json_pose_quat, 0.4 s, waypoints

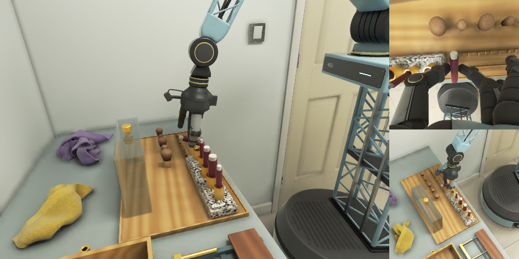R 726 184 84, 16 4 -99, 13 -99 -2, 14, tips 0 -19 176, 30 112 167, 0 18 178, -30 112 167. Base. Camera 697 876 417, 2 -92 -40, -100 -1 -4
{"arm": {"position": [0.726, 0.184, 0.084], "rotation": [0.017, -0.994, -0.066, -0.081], "gripper": 0.014, "thumb": [0.000, -0.019, 0.176], "index": [0.030, 0.112, 0.167], "middle": [0.000, 0.018, 0.178], "ring": [-0.030, 0.112, 0.167]}, "base": [0.000, 0.000, 0.000]}

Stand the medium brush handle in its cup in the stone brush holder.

{"arm": {"position": [0.714, 0.205, 0.114], "rotation": [0.031, -0.958, -0.066, -0.277], "gripper": 0.001, "thumb": [0.000, -0.017, 0.175], "index": [0.030, 0.111, 0.167], "middle": [0.000, 0.014, 0.176]}}
